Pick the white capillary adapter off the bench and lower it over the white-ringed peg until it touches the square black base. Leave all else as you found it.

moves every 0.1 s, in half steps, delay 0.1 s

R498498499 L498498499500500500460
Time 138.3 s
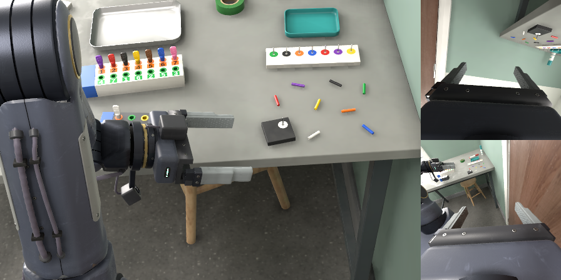C549 R538667271513543589597512480110e467597205 L497680402595528516480514597110e451593361

L502490504500496503460
L507476511499490510460
L521476528499484517500
R498500499 L541494550499478523460
L560520568499476523460
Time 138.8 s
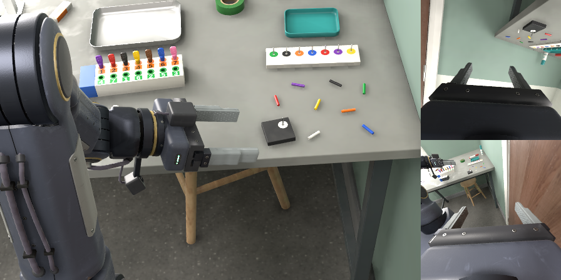C549 R538667271513543589597512480110e467597205 L501677407590536523470513595077e450591352

L565540575501478521460
L564558577501478521460
L564570574499480520460
L557574563500482518468
L549574557500482518500
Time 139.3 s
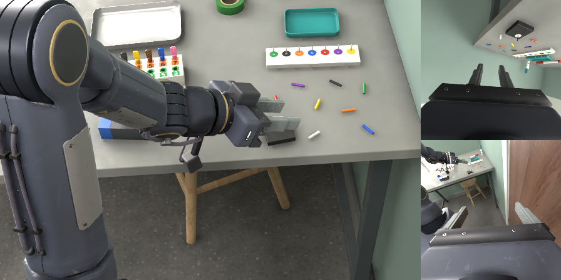C549 R538667271513543589597512480110e467597205 L518690426576552539451506587029e451594363

L538570542500484516500
L528564529498488512500
L517552520499492507500
L510536513
L505524507502500501500
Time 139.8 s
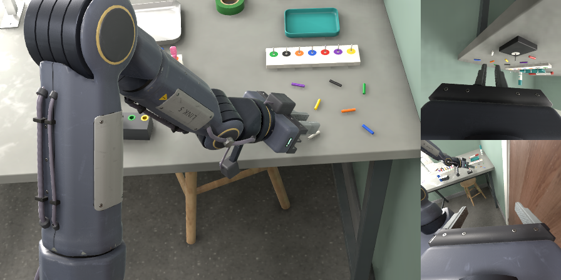C549 R538667271513543589597512480110e467597205 L527707435565560546442500581018e459603380

L500512503
hold
hold
L498498499
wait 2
L497496497
hold
